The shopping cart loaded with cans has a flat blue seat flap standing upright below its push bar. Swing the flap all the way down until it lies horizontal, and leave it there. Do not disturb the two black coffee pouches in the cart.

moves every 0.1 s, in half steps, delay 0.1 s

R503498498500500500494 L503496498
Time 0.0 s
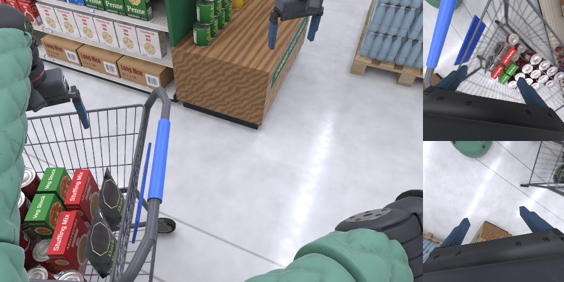C548 R556619443500600500406500466110e679582468 L422619359500600500406500466110e463585241

R492506488500502507500
R475520473498504518487
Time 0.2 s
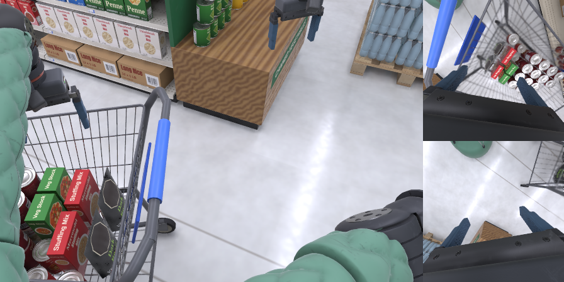C548 R555620442498600500406498467104e679583468 L422619359500600500406500466110e463585241

R457538454495506528500
R442552438492506532494
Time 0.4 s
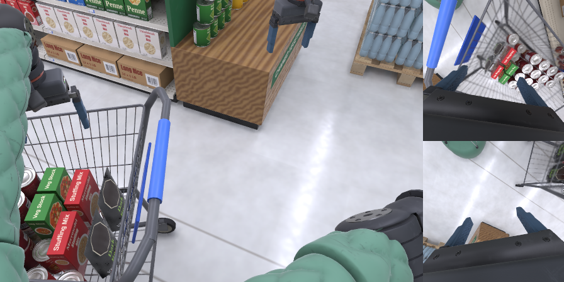C548 R550624438488599498406488469097e678587469 L422619359500600500406500466110e463585241

R433556432493506533500e466550513
R429558430495508535493
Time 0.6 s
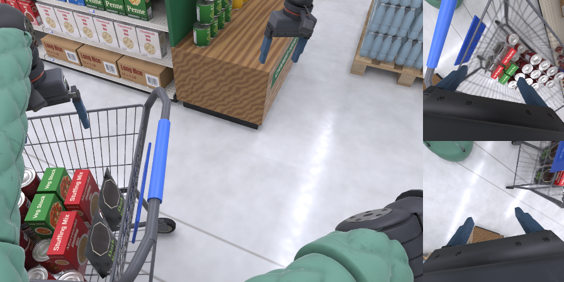C548 R542631431477597496407476472091e675592471 L422619359500600500406500466110e463585241

R430556431496508537500
R431554433494506538494
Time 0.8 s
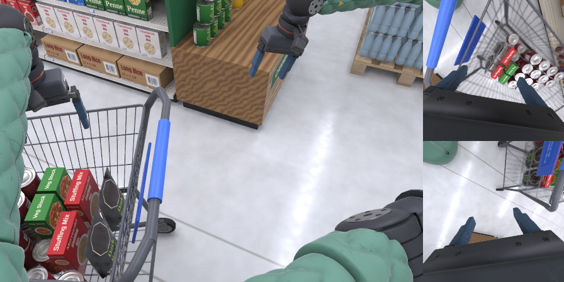C548 R534638423464593495410464475084e672597472 L422619359500600500406500466110e463585241

R429554434493506536500 L504496499
R425556435493508536493
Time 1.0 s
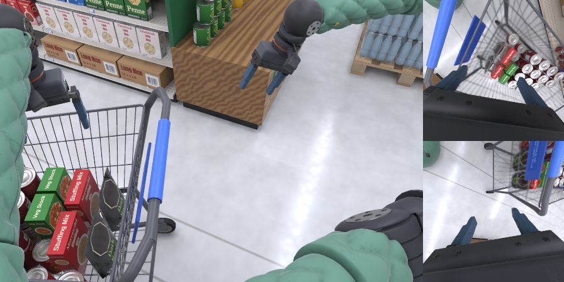C548 R527644416452588494415452478078e667603473 L422619359500600500406500466110e463585241

R422554434493508536500e441562501
R422552437494508538493e440570500
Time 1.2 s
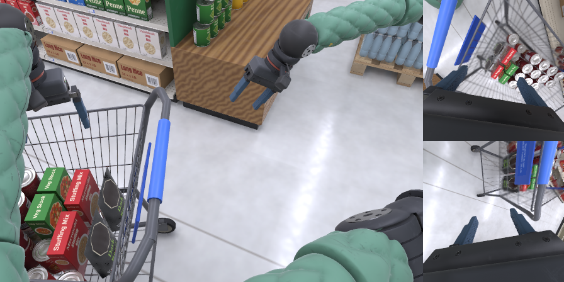C548 R518650409441580493421441482071e661609473 L422619359500600500406500466110e463585241

R421548443494508538500
R417550445493506536494
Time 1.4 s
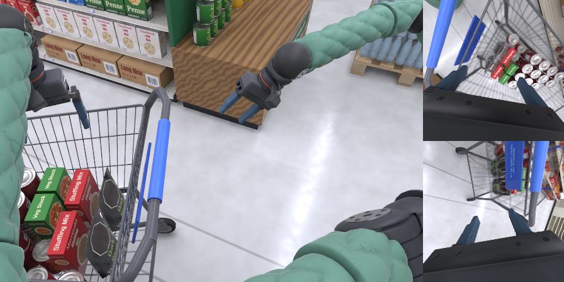C548 R509655403431572494429431486064e655617473 L422619359500600500406500466110e463585241

R412550448493508536500
R409546450496508537500
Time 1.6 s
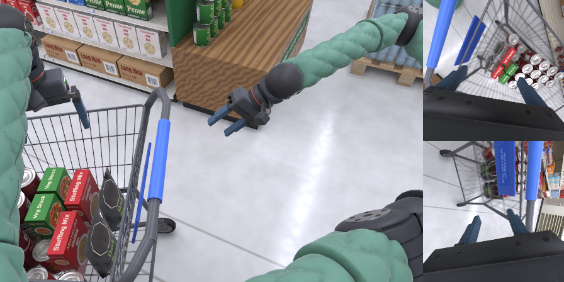C548 R499661398422562494438422490058e647629471 L422619359500600500406500466110e463585241

R408542456496508537500
R406538464494508538500
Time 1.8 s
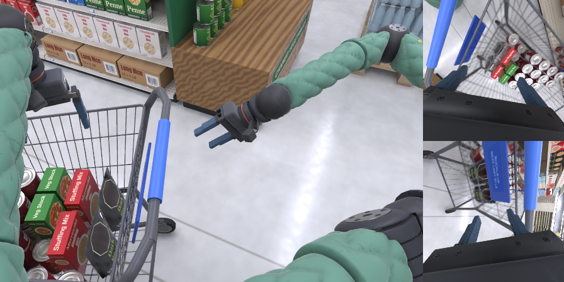C548 R489666393415552495449414493058e639644468 L422619359500600500406500466110e463585241

R409532472493508536500
R417524481495508532500e446634445
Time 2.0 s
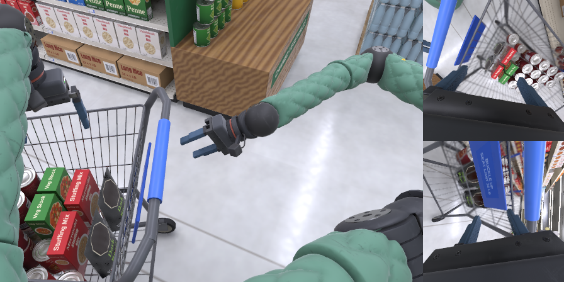C548 R479670390408540496460408496058e633660463 L422619359500600500406500466110e463585241

R432518488497506528500e455606448
R451510495499504520500
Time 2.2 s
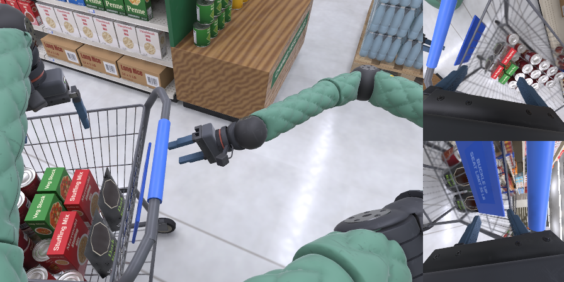C548 R471672388405531497469405499058e629671458 L422619359500600500406500466110e463585241

R470504498498504511500
R490500499
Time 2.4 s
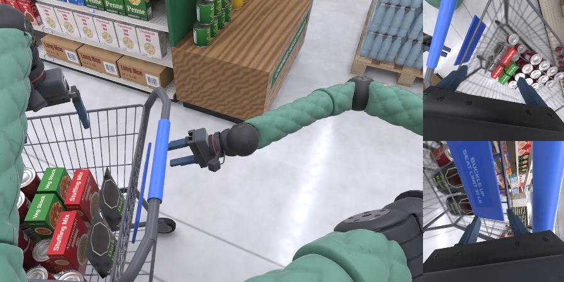C548 R467673388404527498473404500058e626676455 L422619359500600500406500466110e463585241

hold
hold
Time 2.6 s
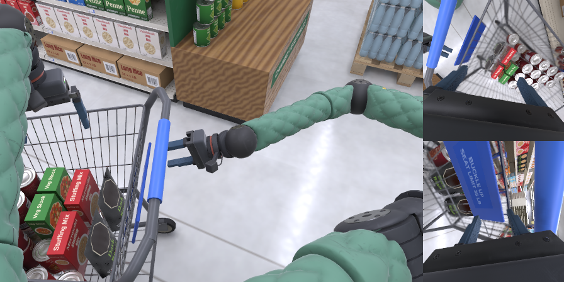C548 R467673388403526499474403500058e626676454 L422619359500600500406500466110e463585241

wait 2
R502496499
R503494498
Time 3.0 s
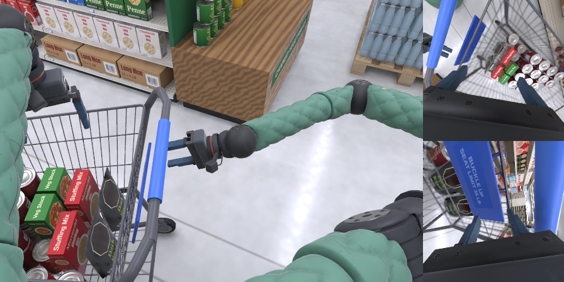C548 R467673388403526499474403500058e626677454 L422619359500600500406500466110e463585241

hold
R504494499
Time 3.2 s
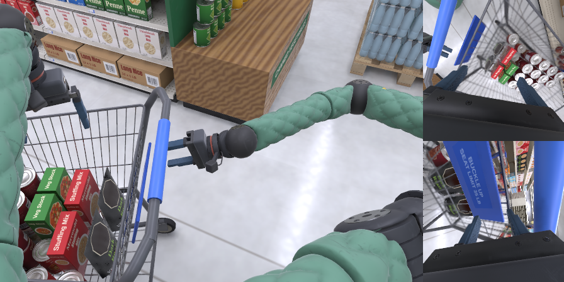C548 R467673388403526499474403500058e626677454 L422619359500600500406500466110e463585241

hold
hold
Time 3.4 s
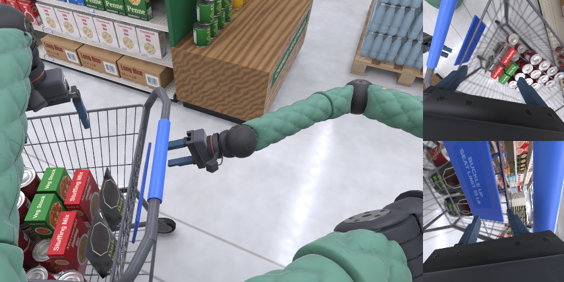C548 R467673388403526499474403500058e626676455 L422619359500600500406500466110e463585241

R476504497501498502500
R450512497
